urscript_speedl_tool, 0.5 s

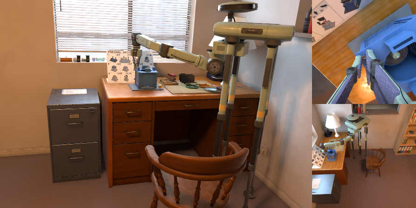R -148 412 2270, 0 100 0, 95 0 -32, 8. Base. Camera 576, 1 31 95, 100 -5 0

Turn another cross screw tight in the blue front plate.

speedl(in_tool([0.004, -0.010, 0.000, 0.01, 0.00, 1.65]), a=5)
rq_move(255)
set_base([0.000, 0.000, 0.000])
